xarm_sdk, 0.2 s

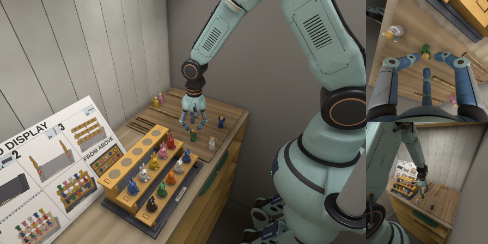R 429 34 95, 0 0 -100, 100 6 0, 35, tips 0 -25 147, 22 13 147, -22 12 147. Base. Camera 118 630 643, 40 -67 -62, -86 -51 0
arm.set_servo_cartesian([428.8, 34.3, 95.4, 180.0, -0.1, 93.3])
arm.set_gripper_position(209)
arm.move_thumb(0.0, -25.3, 147.0)
arm.move_index(22.4, 13.0, 147.0)
arm.move_middle(-22.0, 12.4, 146.5)
base.move(0.0, 0.0, 0.0)

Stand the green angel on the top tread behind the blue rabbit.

arm.set_servo_cartesian([429.3, 34.3, 95.5, 180.0, 0.0, 93.2])
arm.move_thumb(0.0, -25.4, 147.0)
arm.move_index(22.5, 13.0, 147.0)
arm.move_middle(-22.1, 12.4, 146.5)
base.move(-0.2, 0.0, 0.0)
